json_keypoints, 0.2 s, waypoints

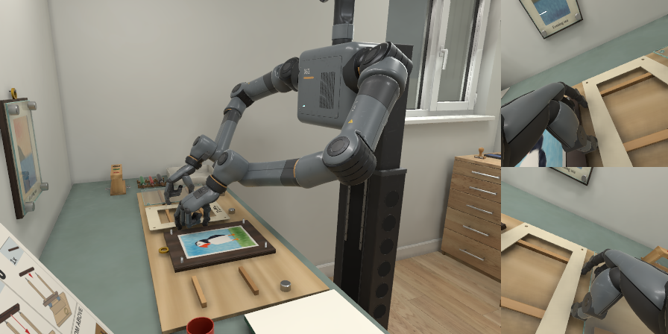R 530 -246 27, 1 24 -97, 99 -16 -3, 39, tips 16 9 124, 27 84 125, 6 44 75, -13 40 67. L 536 -25 27, 1 -24 -97, -99 -11 2, 39, tips 15 -9 124, 27 -84 125, 6 -44 75, -13 -40 67. Base. Camera 735 886 425, -38 -89 -23, -92 39 0
{"right": {"points": [529.4, -275.2, 143.2, 501.5, -241.5, 27.7, 559.5, -251.0, 25.9], "thumb": [15.9, 8.6, 123.5], "index": [26.9, 83.9, 124.8], "middle": [5.6, 43.8, 74.9], "ring": [-13.1, 40.4, 66.8]}, "left": {"points": [534.7, 3.8, 143.3, 506.7, -27.9, 27.2, 565.2, -21.3, 26.3], "thumb": [15.4, -8.5, 123.5], "index": [26.9, -83.8, 125.0], "middle": [5.6, -44.0, 75.1], "ring": [-13.1, -40.3, 66.8]}, "base": [0.0, 0.0, 0.000]}

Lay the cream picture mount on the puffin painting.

{"right": {"points": [529.3, -272.5, 143.2, 501.1, -238.5, 27.8, 559.6, -248.0, 25.9], "thumb": [16.9, 7.9, 123.6], "index": [26.9, 84.0, 124.8], "middle": [5.6, 43.8, 74.1], "ring": [-13.1, 40.4, 66.9]}, "left": {"points": [534.1, 0.5, 144.0, 506.2, -31.4, 27.9, 564.5, -25.0, 27.0], "thumb": [18.1, -8.6, 123.5], "index": [27.0, -83.3, 125.0], "middle": [5.6, -44.1, 75.5], "ring": [-13.1, -40.4, 67.3]}}
